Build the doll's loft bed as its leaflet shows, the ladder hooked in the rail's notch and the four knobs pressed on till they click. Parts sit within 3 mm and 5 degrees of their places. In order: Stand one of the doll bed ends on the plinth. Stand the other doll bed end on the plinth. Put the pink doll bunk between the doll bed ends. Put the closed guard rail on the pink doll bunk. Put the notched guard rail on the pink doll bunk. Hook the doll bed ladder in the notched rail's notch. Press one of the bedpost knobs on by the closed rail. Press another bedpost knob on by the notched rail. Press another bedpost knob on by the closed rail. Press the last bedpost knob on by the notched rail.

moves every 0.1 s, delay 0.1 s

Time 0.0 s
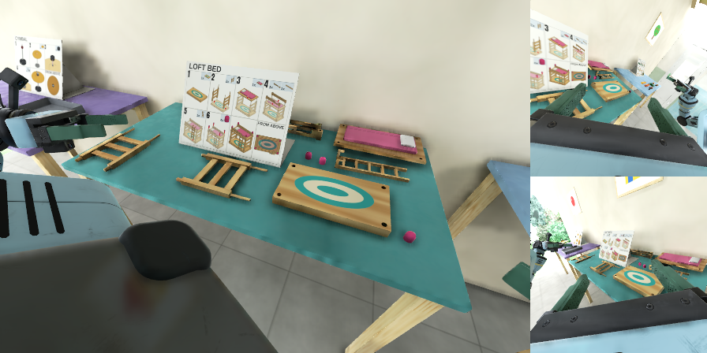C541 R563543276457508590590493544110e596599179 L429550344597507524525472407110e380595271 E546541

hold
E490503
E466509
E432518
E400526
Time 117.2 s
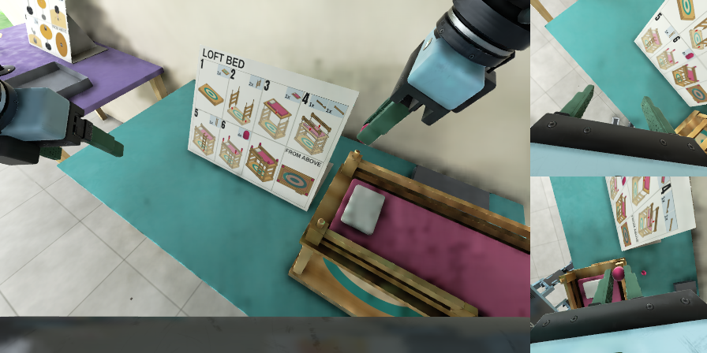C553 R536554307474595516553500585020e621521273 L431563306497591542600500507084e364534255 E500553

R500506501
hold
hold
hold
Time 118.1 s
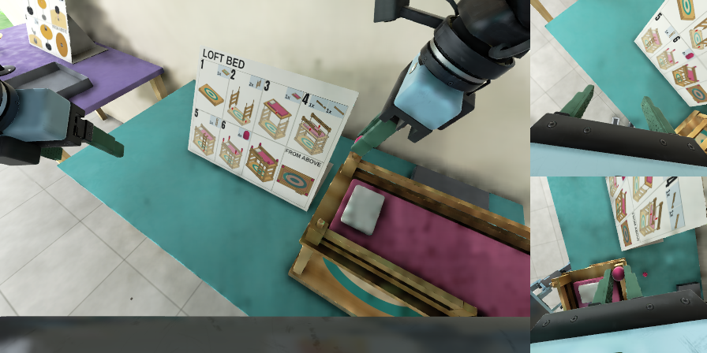C553 R536559308474595516553500585020e622522273 L431563306497591542600500507084e364534255 E500553

R500505500
R500504500
hold
hold
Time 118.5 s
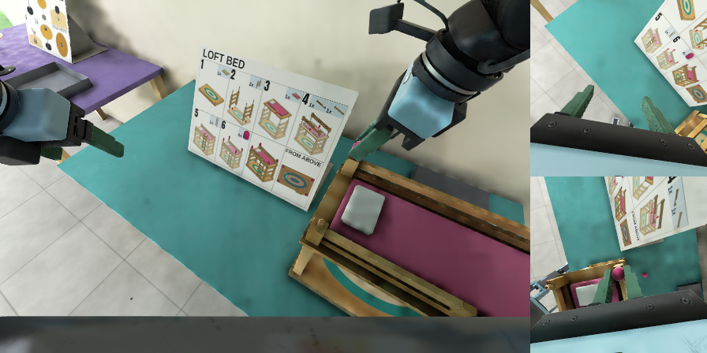C553 R536561308474595517553499585020e622523273 L431563306497591542600500507084e364534255 E500553

hold
R500503500
R500507500499500501500
R500509500499501501500
R501509500
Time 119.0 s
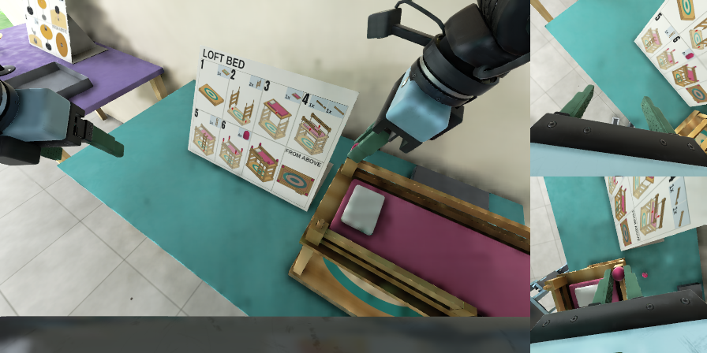C553 R536562308473595517553500585020e622524273 L431563306497591542600500507084e364534255 E500553

R500510500
R500510500
hold
R501510499
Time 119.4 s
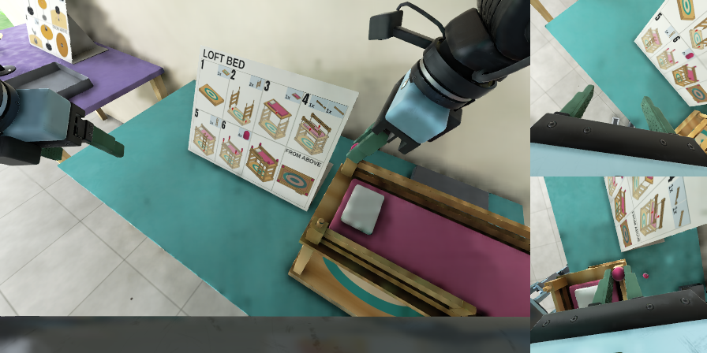C553 R536563308473595517554500584020e623525273 L431563306497591542600500507084e364534255 E500553

hold
hold
R500504499
R500500499498500499524
hold
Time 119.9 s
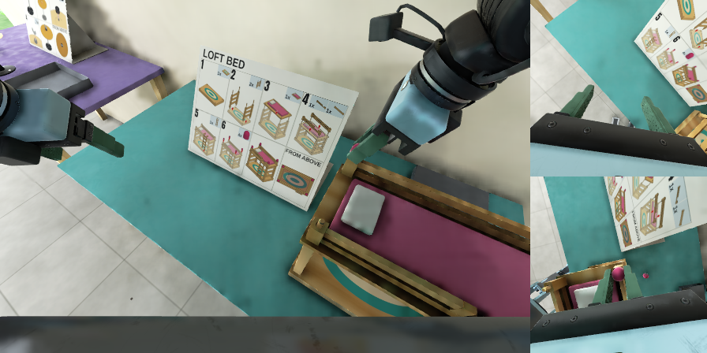C553 R536563308473595517554500584020e622525273 L431563306497591542600500507084e364534255 E500553

R500499500
hold
hold
hold
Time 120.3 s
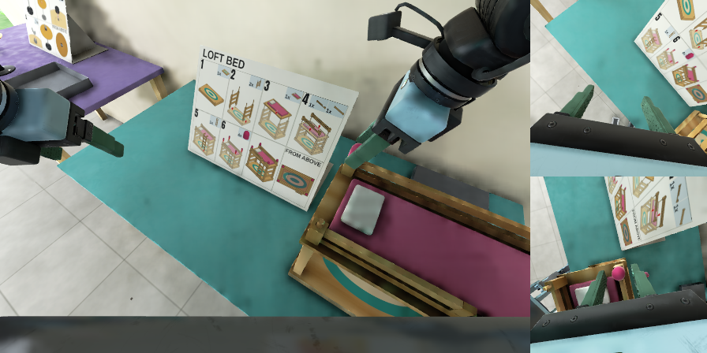C553 R536563308474595516554501584044e622524274 L431563306497591542600500507084e364534255 E500553

R501493499
R502484498
R504476498
R507472499499499500500e501486494
